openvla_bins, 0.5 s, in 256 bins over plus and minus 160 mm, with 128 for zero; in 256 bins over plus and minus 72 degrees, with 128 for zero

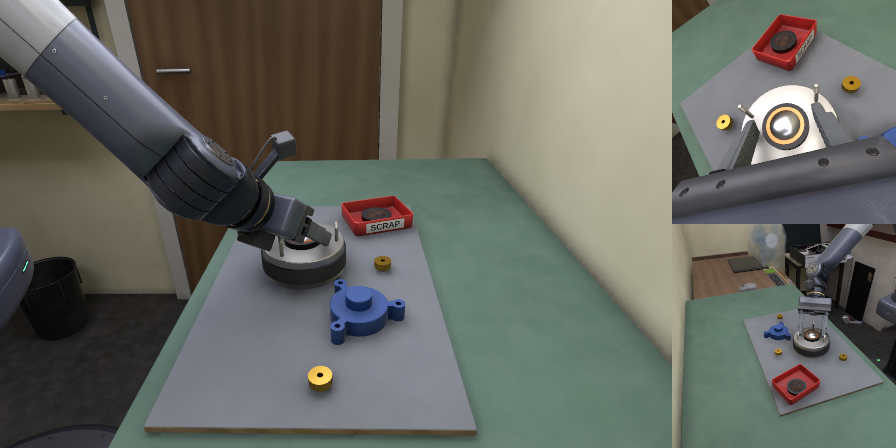R -50 11 619, 42 26 87, 85 21 -48, 67. Camera 365, -3 -89 -46

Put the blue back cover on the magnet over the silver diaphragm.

131 112 113 128 130 129 155
